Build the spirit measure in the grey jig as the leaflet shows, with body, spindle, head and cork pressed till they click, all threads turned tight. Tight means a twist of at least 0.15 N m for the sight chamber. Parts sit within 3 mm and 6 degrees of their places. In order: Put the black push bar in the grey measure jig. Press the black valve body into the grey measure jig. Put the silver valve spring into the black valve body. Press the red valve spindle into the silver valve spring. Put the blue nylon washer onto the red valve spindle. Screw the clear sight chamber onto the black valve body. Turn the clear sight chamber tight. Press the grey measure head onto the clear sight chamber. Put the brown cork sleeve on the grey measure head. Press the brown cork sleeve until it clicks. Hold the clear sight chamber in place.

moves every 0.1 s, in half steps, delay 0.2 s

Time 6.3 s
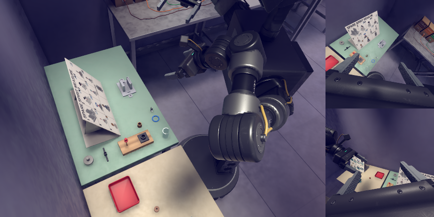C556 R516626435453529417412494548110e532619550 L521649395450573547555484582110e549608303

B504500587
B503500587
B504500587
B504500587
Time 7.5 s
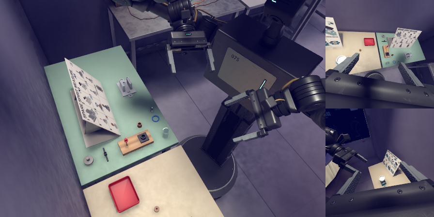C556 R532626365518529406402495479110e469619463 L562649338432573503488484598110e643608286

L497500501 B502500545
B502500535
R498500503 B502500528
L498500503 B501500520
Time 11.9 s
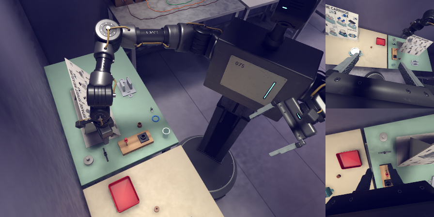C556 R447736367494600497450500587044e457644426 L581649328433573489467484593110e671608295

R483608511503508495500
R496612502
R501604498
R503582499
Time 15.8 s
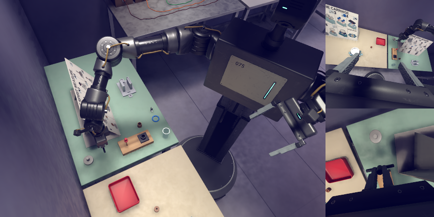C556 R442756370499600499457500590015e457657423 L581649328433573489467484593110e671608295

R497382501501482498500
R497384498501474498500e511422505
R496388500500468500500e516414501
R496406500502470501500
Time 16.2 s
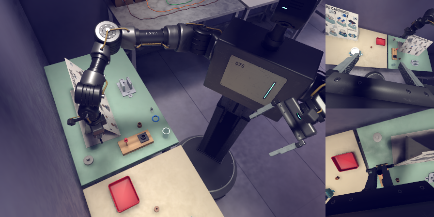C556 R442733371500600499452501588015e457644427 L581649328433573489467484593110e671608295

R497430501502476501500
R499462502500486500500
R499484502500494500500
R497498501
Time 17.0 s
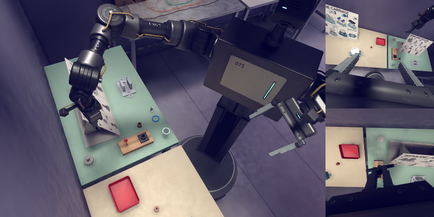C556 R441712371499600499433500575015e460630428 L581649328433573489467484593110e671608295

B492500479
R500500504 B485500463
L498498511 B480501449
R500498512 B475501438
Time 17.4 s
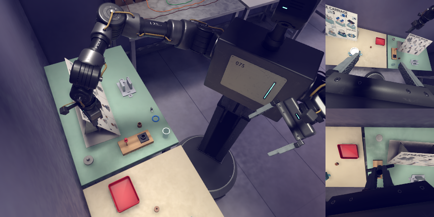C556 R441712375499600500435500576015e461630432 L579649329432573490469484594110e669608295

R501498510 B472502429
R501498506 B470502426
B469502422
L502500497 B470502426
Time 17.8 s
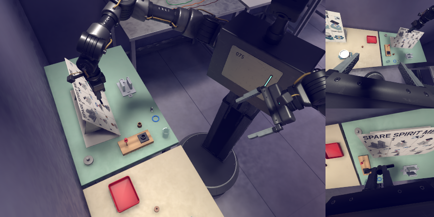C556 R440712413499600499449500586015e470630466 L569649345432573501485484598110e652608295

B472502430
B475502439
B479501450
R500500496 B485501464
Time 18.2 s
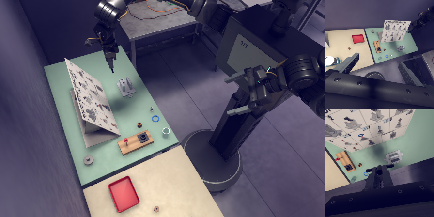C556 R450712461499600500469500595015e490630506 L561649366434573516507484599110e630608299

R500498493 B491500479
R498500489 L499502490
L499502490
R497502493501500498500
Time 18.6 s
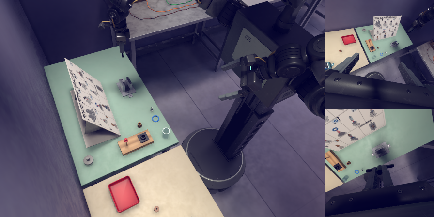C556 R459712485499600499480500598015e504630525 L559649379436573523518485597110e620608304

hold
hold
hold
hold
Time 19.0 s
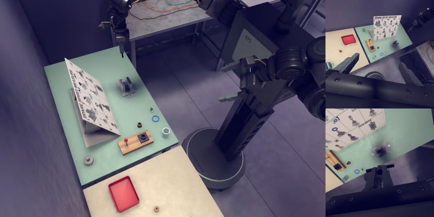C556 R459712484500600500480500598015e504630524 L559649377436573524518484597110e620608304

hold
hold
R500514500500498500500
R499532502500496500500
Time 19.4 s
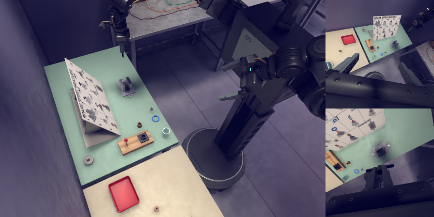C556 R459712484500600500480500598015e504630524 L559649378436573524518484597110e620608304

R500562504500490500500
R498586503500486500500
R498604503500484500500
R496608502499484502500
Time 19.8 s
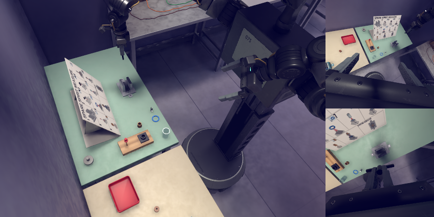C556 R459718484500600500477500597015e503633524 L559649378436573524518484597110e620608304

R496612502499484502500
R498612503499484502500
R500612504500482500500
R500610504499484502500
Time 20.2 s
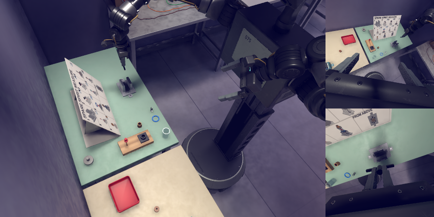C556 R458739485500600500466500594015e500645523 L559649378436573524518484597110e620608304

R498600503499486502500
R497586501501490503500
R498560499
R500536500
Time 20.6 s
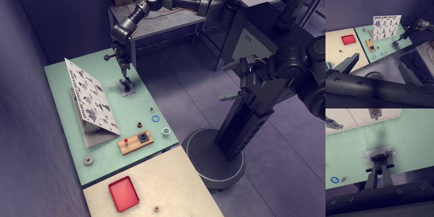C556 R458761486500600500456500590015e498658519 L559649378436573524518484597110e620608304

R502514501
R502504501
hold
hold
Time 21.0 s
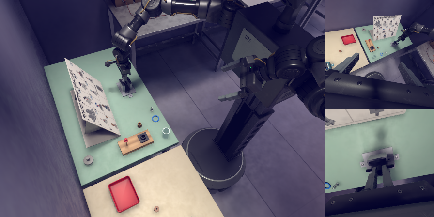C556 R458770486499600500454500589015e498664516 L559649378436573524518484597110e620608304

R500500500
R501504498
R506510499
R506522499
R504538500498500499500
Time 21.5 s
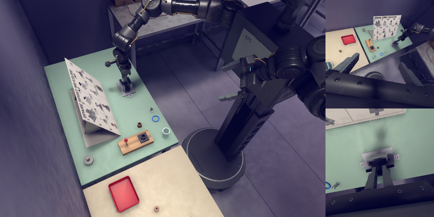C556 R458770486499600500454500589015e498664516 L559649378436573524518484597110e620608304

R503548499
R503550499
R501538498
R500524500
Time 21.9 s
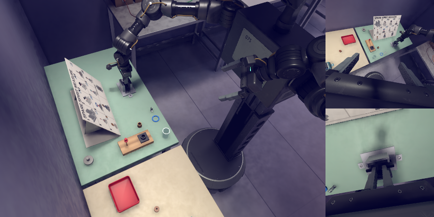C556 R459777486500600500454500589015e498668515 L559649378436573524518484597110e620608304

R500510500
hold
hold
hold
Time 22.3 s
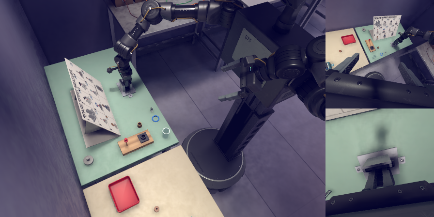C556 R459783486500600499454500589015e498672513 L559649378436573524518484597110e620608304

R500504500
R500508500
R500510500
R499506502
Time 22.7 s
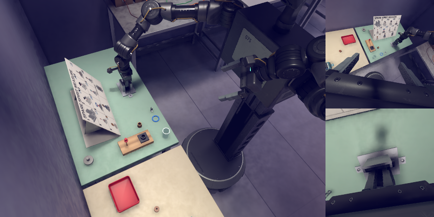C556 R459783485500600499454500589015e498673513 L559649378436573524518484597110e620608304

R500502500
R501500498
R503500499503500499500
hold
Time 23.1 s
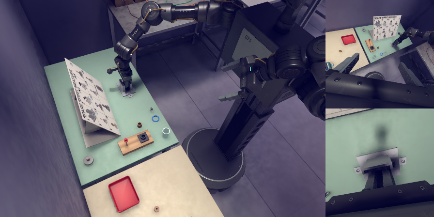C556 R459784486500600499454501589015e498674512 L559649378436573524518484597110e620608304

R502500501
R501500503
hold
R499502502
hold
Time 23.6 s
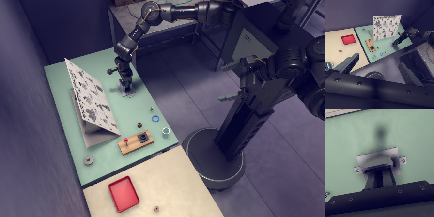C556 R459785486500600501454500589015e498674512 L559649378436573524518484597110e620608304

R498502499
hold
R500502500
hold
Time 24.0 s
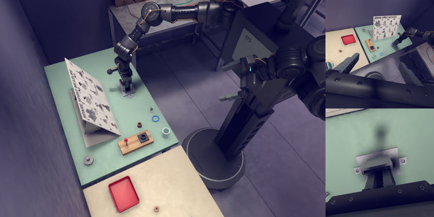C556 R459785486500600501454500589015e498674511 L559649378436573524518484597110e620608304

hold
hold
R500502500
R500506500500500500515
hold
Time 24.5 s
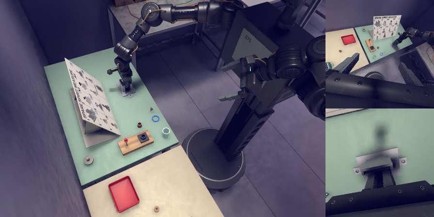C556 R459785486500600501454500589015e498674511 L559649378436573524518484597110e620608304

hold
hold
hold
hold
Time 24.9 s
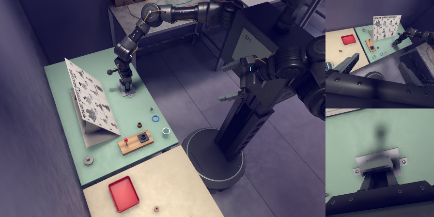C556 R459786486500600500454500589030e498675511 L559649378436573524518484597110e620608304

R503484499
R501464498
R500434496
R504416491499500502523
R510418470498498503500
R520438444497494505500
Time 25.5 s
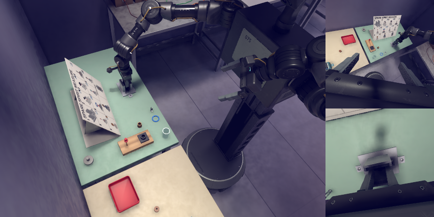C556 R459780485500600501454500589030e498670514 L559649378436573524518484597110e620608304

R528468416496492507500
R534488393493492510500
R536500385492492512500
R538500382492490512500
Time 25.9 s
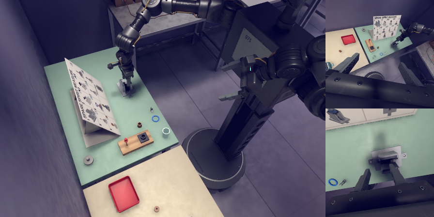C556 R462767476496600498451500587053e498662516 L559649378436573524518484597110e620608304

R540500383492490512500e491504437
R540500383492490512500e493504434
R537498384492490512500e495506430
R536498385491490511500e498512425
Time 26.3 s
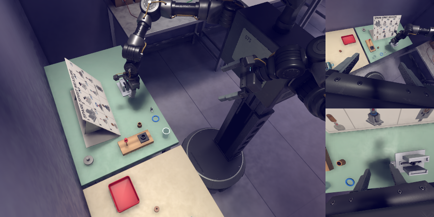C556 R470767453488599493446500584053e496663506 L559649378436573524518484597110e620608304

R537500384491490511500e502512420
R539500385491490511500
R540500383491490511500
R539498385491490511500
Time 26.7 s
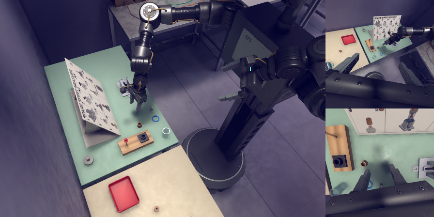C556 R478766430481597486440500580053e496665491 L559649378436573524518484597110e620608304

R537498388491490511500
R534498396491492511500
R528498420495494508500
R519498448497496505500
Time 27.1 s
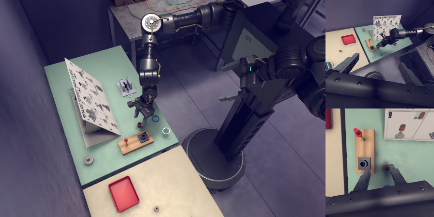C556 R486766407476595479435500576053e498668474 L559649378436573524518484597110e620608304

R509498475
hold
hold
hold
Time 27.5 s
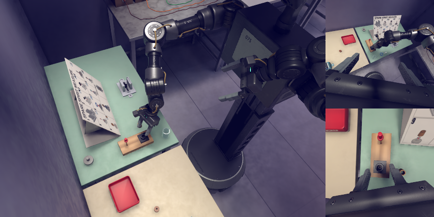C556 R490766394473593476433500574053e501670465 L559649377436573524518484597110e620608304

hold
R501510498499500502500
R502524497e504512493
R502544497e507526493
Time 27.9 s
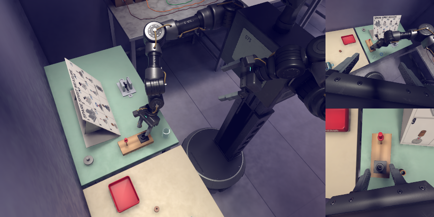C556 R490766395473593475433500574053e501670465 L559649378436573524518484597110e620608304

R502556497e510536492
R503558499e510540495
R502548501e510530492
R500532500e507520497
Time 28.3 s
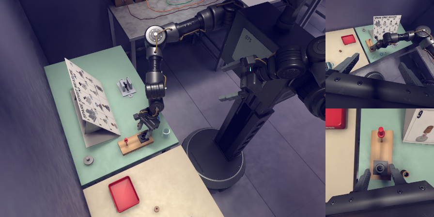C556 R490774394472593475433500574053e502675463 L559649378436573524518484597110e620608304

R500516500
R500506500
hold
hold
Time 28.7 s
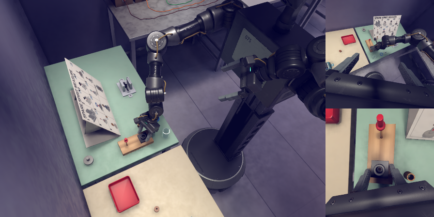C556 R490781394472593475433500574053e504680462 L559649378436573524518484597110e620608304

hold
R500498500500498500460
R500498500500498500460
R500500500500500500460
R502500501500500500463
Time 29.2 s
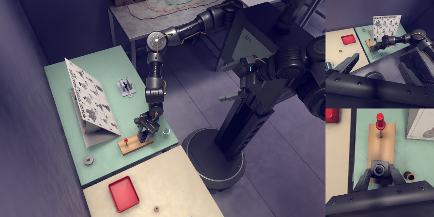C556 R490781394472593475432500573044e504680462 L559649378436573524518484597110e620608304

hold
R500500500
R498496499
R500486500
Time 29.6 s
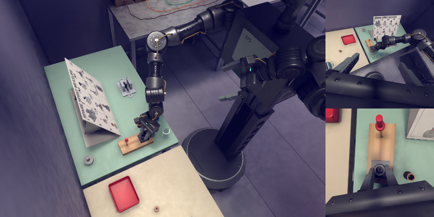C556 R491781394473593475432500573029e504680462 L559649378436573524518484597110e620608304

R500468500
R498448506
R494440520
R486444543
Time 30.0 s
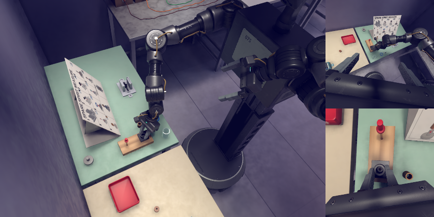C556 R490777394472593474432500573029e503678463 L559649378436573524518484597110e620608304

R477458569
R469474592
R466484604e479474598
R464490608e485480604
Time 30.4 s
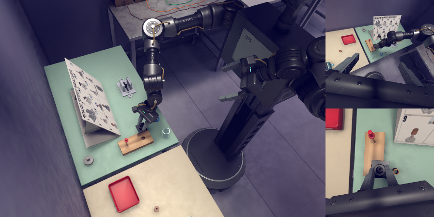C556 R487767404472593475432500573029e499670471 L559649377436573524518484597110e620608304

R463488609500502500500e491480606
R466490607e496480605
R465488609
R465490609
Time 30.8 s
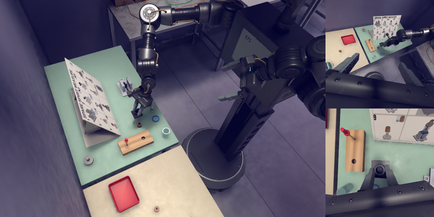C556 R480765425472593475432500574029e496666492 L559649378436573524518484597110e620608303

R463488609
R464490610
R464490608
R465488606e527484587
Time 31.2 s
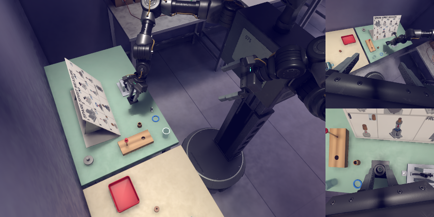C556 R472762447472593475433500574029e497662513 L559649378436573524518484597110e620608303

R465488606e531486584
R464488608e534490579
R467494603e538506577
R470502590
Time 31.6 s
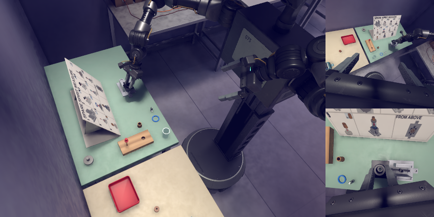C556 R465760468472593475433500574029e502660531 L559649378436573524518484597110e620608303

R479520570
R486536541
R492544519
R498538503
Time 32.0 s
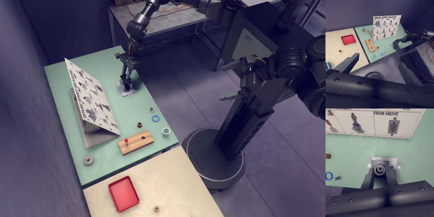C556 R459762484472593475433500574029e508661543 L559649378436573524518484597110e620608303

R500522500
hold
hold
hold
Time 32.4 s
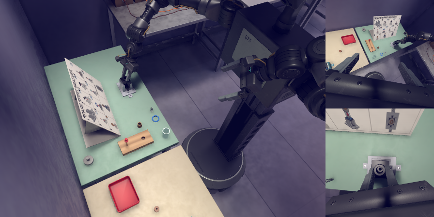C556 R459769486472593475433500574029e508665542 L559649377436573524518484597110e620608304

hold
R499508497
R499514497
R499514497
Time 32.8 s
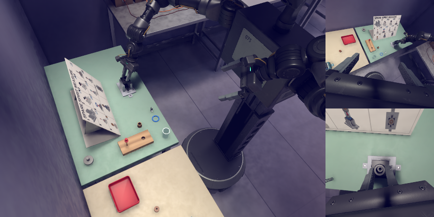C556 R459769486472593475433500574029e508665542 L559649378436573524518484597110e620608304

R498508499
hold
hold
R503504499
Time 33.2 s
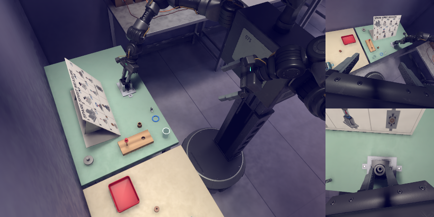C556 R459771485472593475433500574029e508667541 L559649378436573524518484597110e620608304

hold
R502504501
R503504502
R501504503
hold
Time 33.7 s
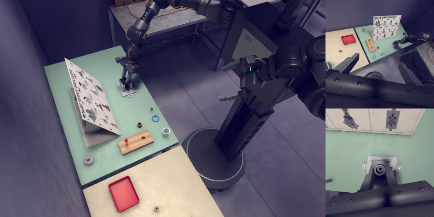C556 R459771485471592474433500574029e508667542 L559649378436573524518484597110e620608304

R499504502
R499506502
R500508500
hold
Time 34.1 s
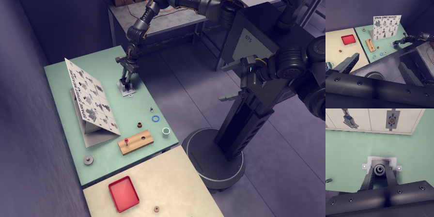C556 R459771485472592475433500574029e508667542 L559649378436573524518484597110e620608304

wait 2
R502506501
R502504501
R500502500
hold
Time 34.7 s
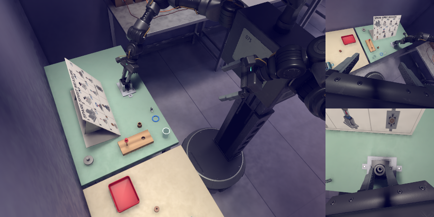C556 R459771485471592474433499574029e508667542 L559649378436573524518484597110e620608304

hold
R500502500501498498500
R501502498501500498500
R503502499500502500500
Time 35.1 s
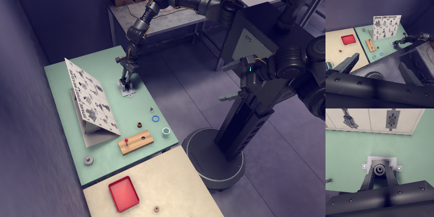C556 R459771485472593475433500574029e508667541 L559649378436573524518484597110e620608304

R503504499498500499500
hold
R503502502
R501504503501500498500
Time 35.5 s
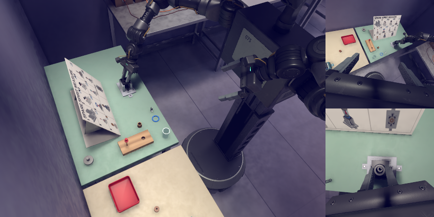C556 R459771485472592475433500574029e508667542 L559649378436573524518484597110e620608304

hold
R497500501
R498498499
R497498498500498500500
